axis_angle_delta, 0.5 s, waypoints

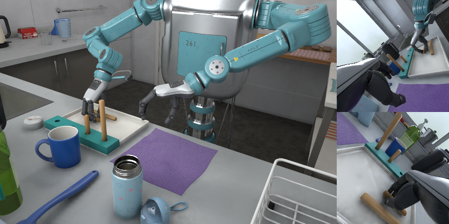R 495 -273 22, 0 -3 -100, 99 -14 1, 12, tips 16 32 125, 21 61 126, 4 59 126. L 558 -3 115, 17 -29 -94, -51 79 -34, 60, tips 15 -9 125, 21 -85 125, 4 -84 125. Base. Camera 1188 282 479, -83 -33 -45, -38 92 4

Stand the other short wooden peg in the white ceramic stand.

right position: 0.9 -0.2 2.5; rotation: 0.82 -0.43 -0.37 16.6; gripper: 0.0; thumb: 0.2 1.5 -0.5; index: -0.1 -1.0 -0.3; middle: 0.0 -0.4 -0.2
left position: 0.0 0.0 0.0; gripper: 6.0; thumb: 0.0 0.0 0.0; index: 0.0 0.0 -0.1; middle: 0.0 0.1 0.0
